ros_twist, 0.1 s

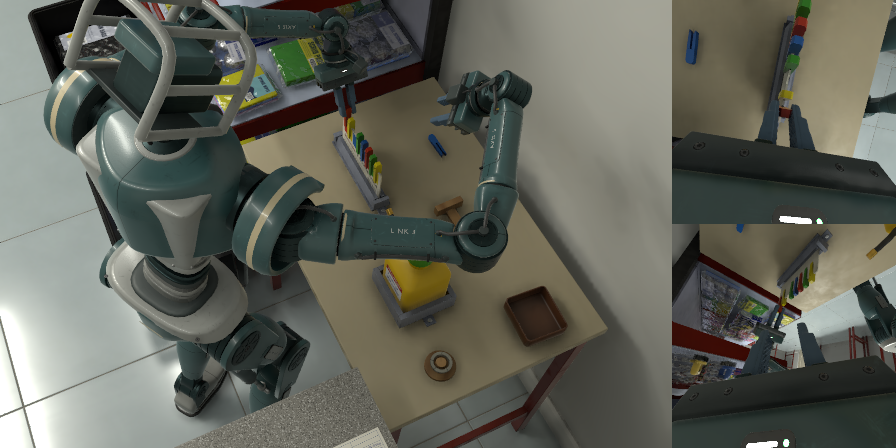R 504 -267 349, 8 62 -78, -93 -24 -29, 36. L 536 -23 151, -22 -38 -90, -86 50 0, 15. Base. Camera -467 -661 1596, 43 29 -86, 57 -82 1

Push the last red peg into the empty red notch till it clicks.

right_twist: {linear: {x: 0.000, y: 0.000, z: 0.000}, angular: {x: 0.00, y: 0.00, z: 0.00}}
right_gripper: {position: 0.036}
left_twist: {linear: {x: 0.002, y: 0.004, z: -0.044}, angular: {x: 0.00, y: 0.00, z: 0.00}}
left_gripper: {position: 0.000}
cmd_vel: {linear: {x: 0.000, y: 0.000}, angular: {z: 0.00}}
